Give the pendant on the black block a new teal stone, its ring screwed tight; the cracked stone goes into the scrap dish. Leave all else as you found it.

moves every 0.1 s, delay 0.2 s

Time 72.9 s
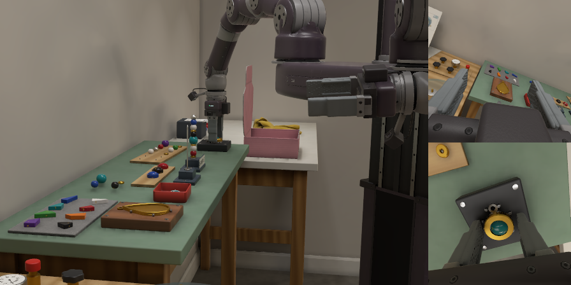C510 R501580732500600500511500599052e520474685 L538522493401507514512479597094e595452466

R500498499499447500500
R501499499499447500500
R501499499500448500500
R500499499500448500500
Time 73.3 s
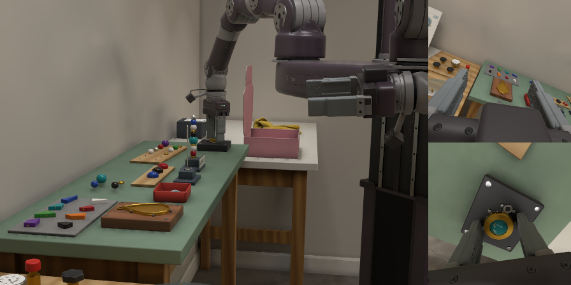C510 R501580732500600500436500577052e520474685 L538522493401507514512479597094e595452467

R500499499499448500500
R500499499499447500500
R501499499500447500500
R501499499500447500500
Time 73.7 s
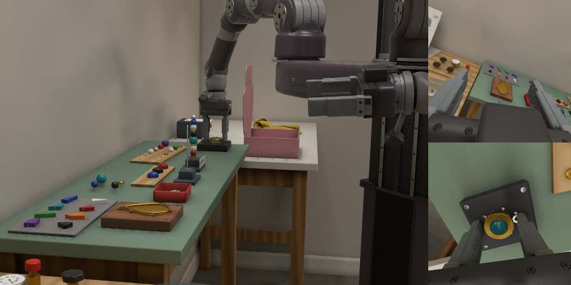C510 R501580732500600500400500508052e520475685 L538522493401507514512479597094e595452467

R500499500500448500500
R500499500500447500500
R500499499500448500500
R500498499500448500500
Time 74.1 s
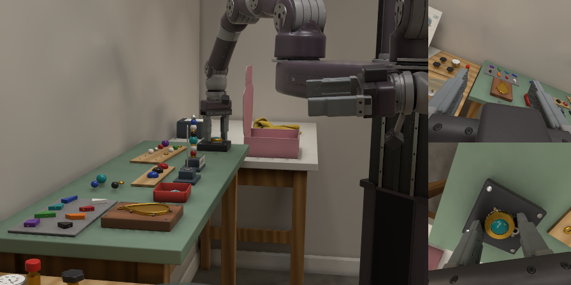C510 R501580732500600500424500435052e520475685 L538522493401507514512479597094e595452467

R501498499499448500500
R501499499499447500500
R500499500500450500483
R500499499500469500500
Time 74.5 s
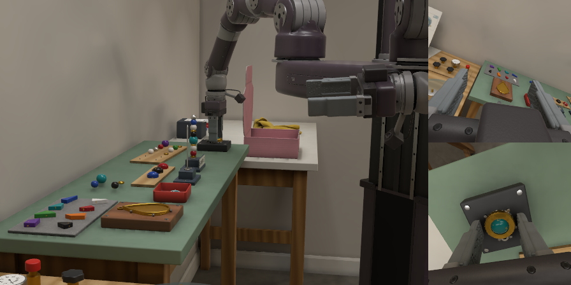C510 R501580732500600499493499400052e520475685 L538522493401507514512479597094e595452467

R500499500501493500500
R500499499500521500500
R500499499500543500492
R501499500501554500500
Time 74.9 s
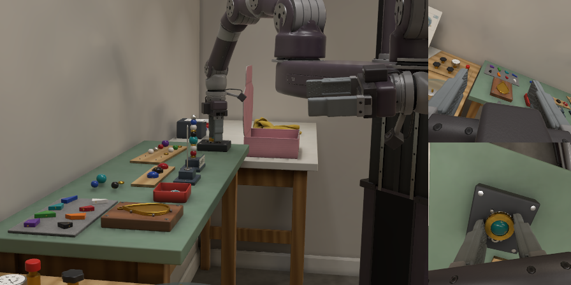C510 R501580731500600500525500403041e520475685 L538522493401507514512479597094e595452467

R501499500501555500500
R501499500500555500500
R500499500500554500500
R500499500501555500500
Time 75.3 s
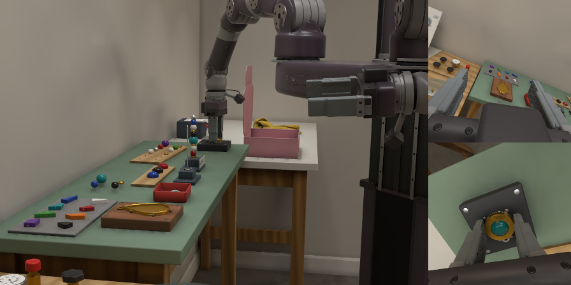C510 R501580731500600500449500414041e520475684 L538522493401507514512479597094e595452467

R500499501501555500500
R501499501501556500500
R501499501501555500500
R500499501501555500500
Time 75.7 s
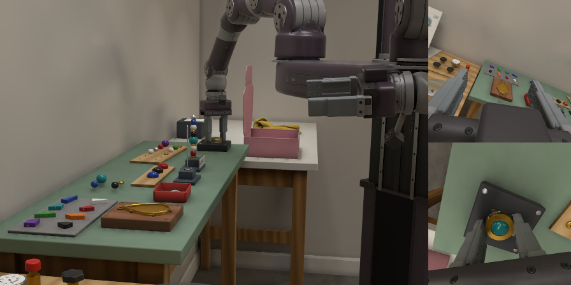C510 R501580731500600500402500479041e520475684 L538522493401507514512479597094e595452467

R501499501501555500500
R501499501501556500500
R501499500501555500500
R501499500501555500500
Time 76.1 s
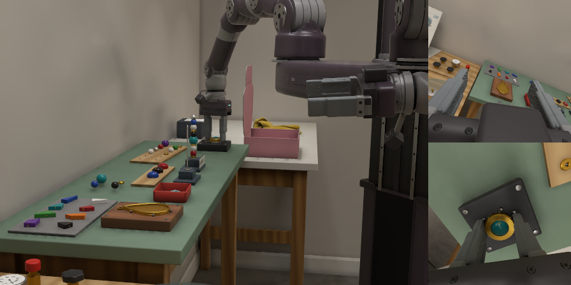C510 R501580731500600500419500559041e520475684 L538522493401507514512479597094e595452467

R502499500501554500500
R502499500501549500500
R502499500500544500500
R501499500500538500500
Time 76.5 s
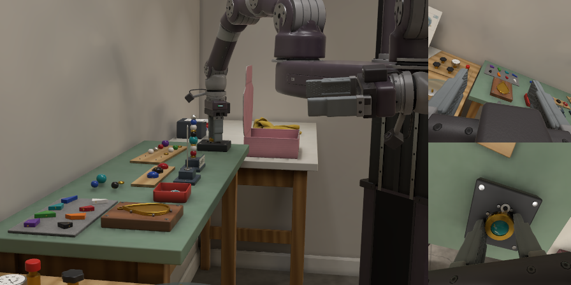C510 R501581731500600500487500599041e520475684 L537522493401507514512479597094e595452467

R501499500501534500500
R501499500501530500500
R501499500500527500500
R501499500500525500500
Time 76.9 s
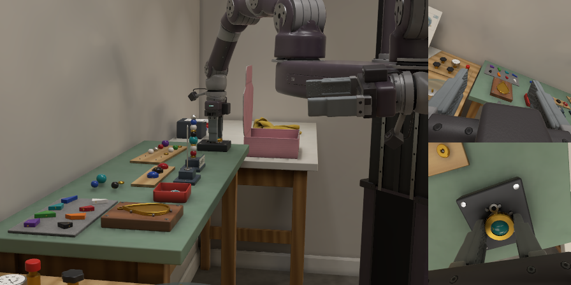C510 R501581731500600500540500592042e520475684 L538522493401507514512479597094e595452467

R501499500500521499500
R501499500500512499500
hold
hold
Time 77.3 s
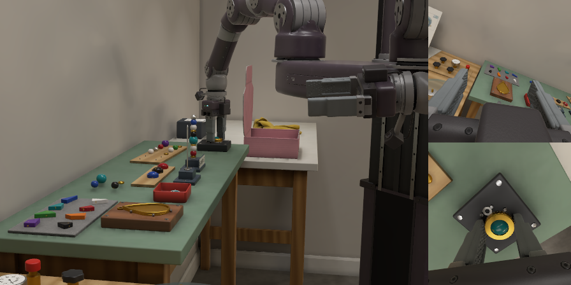C510 R501581731500600499567500574042e520475684 L538522493401507514512479597094e595452467

R500499500501508500500
R500499500501515500500
R501499500500512500500
hold
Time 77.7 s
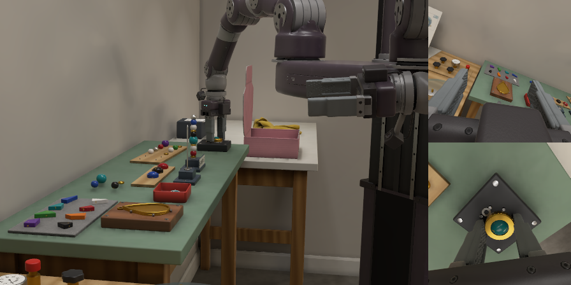C510 R501581732500600500573500569042e520475684 L538522493401507514512479597094e595452467

hold
R501499500501501500518
hold
hold
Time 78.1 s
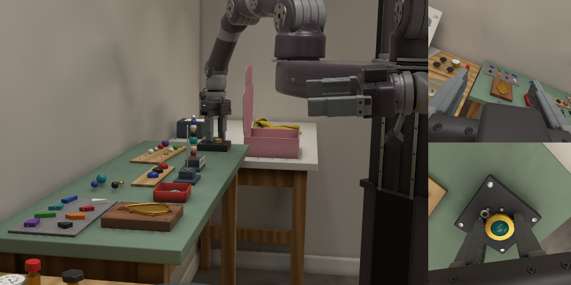C510 R501581732500600500577500564042e520475684 L538522493401507514512479597094e595452467

hold
R500497498500500500534
R500484498503500501500
R502470497506500503500
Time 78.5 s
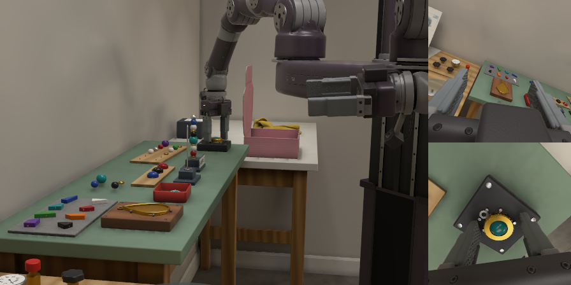C510 R501580732500600500578500563074e520475684 L538522493401507514512479597094e595452467

R506462491511501505500
R512462482515501507500
R516466475517501507500
R518473471517502507500
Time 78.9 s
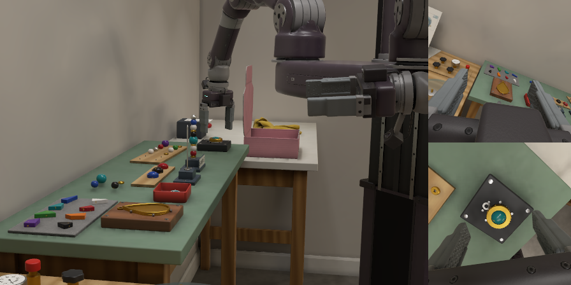C510 R503568730495599513578496562094e524454678 L538522493401507514512479597094e595452466

R516481475513502505500
R512486482510501504500
R506493491
R502498497
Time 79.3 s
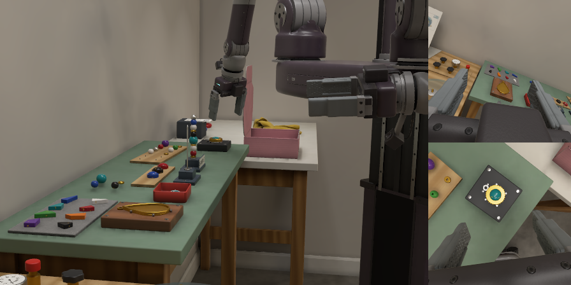C510 R510557719487593535580489558094e529440668 L538522493401506514512479597094e595452467

hold
R500500500500500500500
hold
hold
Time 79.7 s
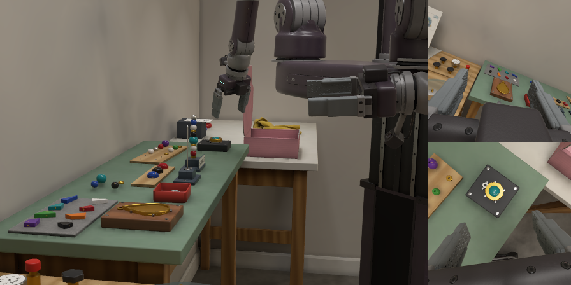C510 R511556717486591538581489558094e529440668 L538522493401507514512479597094e595452467

hold
hold
hold
hold
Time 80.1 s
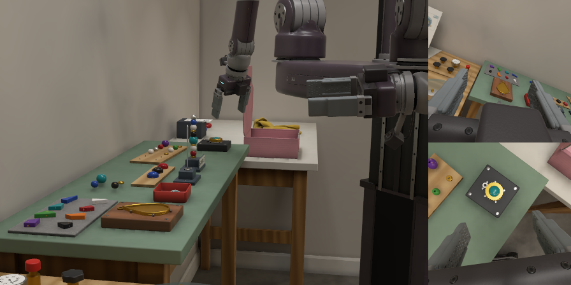C510 R511556717486591538581489558094e529440668 L538522493401507514512479597094e595452467

hold
hold
hold
hold
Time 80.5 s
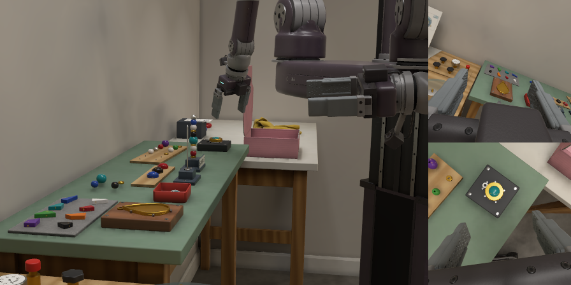C510 R511556717486591538581489558094e529440668 L538522493401507514512479597094e595452467

done
